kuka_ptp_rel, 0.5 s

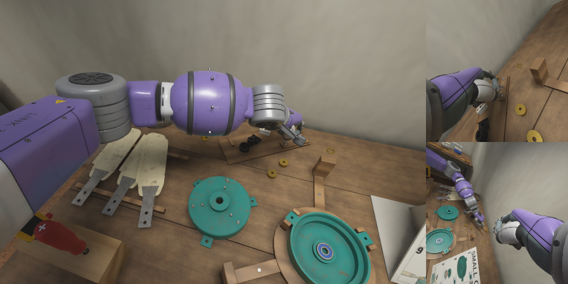R joints 120 57 -32 81 100 -115 -19, 460 -330 453, 1 1 -100, 61 79 1, 0, tips 33 78 94, 28 106 124, 6 40 64, -10 38 58. L joints 100 20 -90 87 41 -53 53, 592 -53 55, 8 -4 -100, -88 47 -9, 0, tips 33 -78 94, 28 -110 121, 6 -40 64, -10 -38 59. Torso joints 411. Base. Head 17 49. Camera 168 23 488, 63 19 -75, 29 -96 0

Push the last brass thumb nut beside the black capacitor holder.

L: PTP_REL {A1 -1.61, A2 -9.04, A3 0.22, A4 -18.22, A5 0.09, A6 4.88, A7 -1.67}
